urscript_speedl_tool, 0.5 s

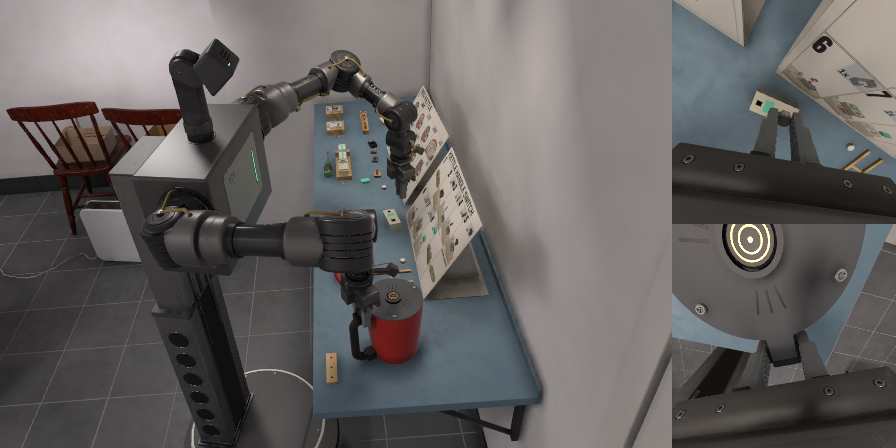R -14 1051 990, 0 100 0, 48 0 -88, 32. L 138 1096 1585, 0 100 0, 41 0 -91, 16. Base. Camera 1219, -5 61 79, 100 7 0

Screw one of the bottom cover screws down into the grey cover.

speedl(in_tool([0.022, 0.013, 0.001, 0.00, -0.01, -0.55]), a=5) # right
rq_move(207) # right
speedl(in_tool([0.000, 0.000, 0.000, 0.00, 0.00, 0.00]), a=5) # left
rq_move(235) # left
set_base([0.000, 0.000, 0.000])
